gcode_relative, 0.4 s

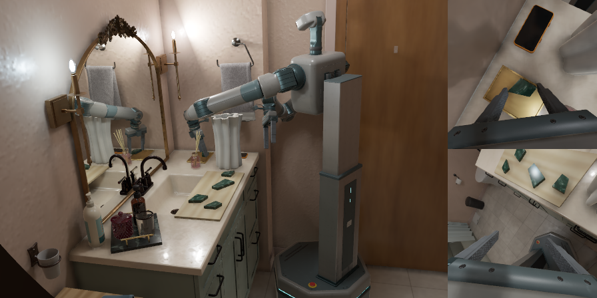R 170 253 185, -35 41 -84, 75 -42 -52, 128. L 656 320 45, -9 -23 -97, -93 36 0, 79. Base. Camera -1256 1882 958, 70 -63 -34, -69 -72 -6

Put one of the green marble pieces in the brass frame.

T2 G91 G1 X0.3 Y-0.9 Z-8.7 A0.0 B0.0 C0.0 S69.4
